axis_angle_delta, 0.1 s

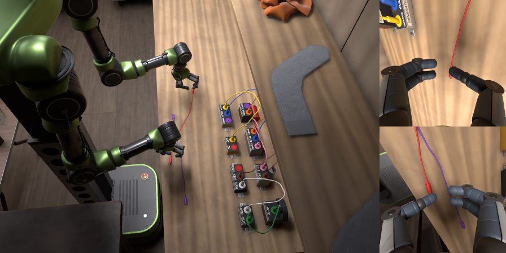R 364 -86 77, 33 8 -94, 91 -27 30, 20, tips 0 -19 129, 12 18 131, -12 19 131. L 483 302 78, 46 -15 -87, -86 15 -48, 21, tips 0 19 129, 12 -18 131, -12 -19 131. Base. Camera 373 -770 1284, 5 57 -82, 100 -10 0

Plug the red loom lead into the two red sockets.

right position: -2.8 0.5 -3.3; rotation: -0.96 0.14 0.22 11.3; gripper: 2.1; thumb: 0.0 -0.1 0.1; index: 0.0 -0.1 0.0; middle: 0.0 0.0 0.0
left position: 0.1 4.7 -3.2; rotation: 0.61 0.79 0.00 13.1; gripper: 2.1; thumb: 0.0 0.0 0.0; index: 0.0 0.0 0.0; middle: 0.0 0.0 0.0
base: 0.0 0.0 0.0
